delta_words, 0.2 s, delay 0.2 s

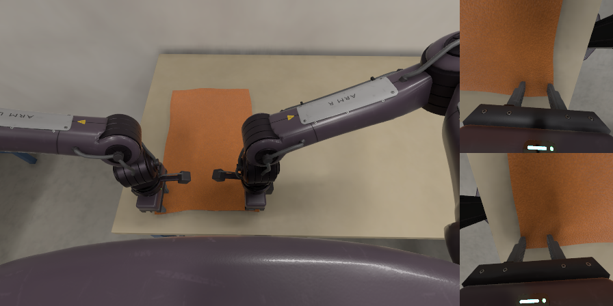R 61 610 199, 0 100 0, 1 0 100, 43. L -190 611 194, 0 100 0, 0 0 -100, 45. Base. Head 0 60. Camera 830, 0 87 49, 100 0 0

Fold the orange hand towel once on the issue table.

R down 9 near 1 tipaway 0 L down 8 close 1 B500500500 E499500
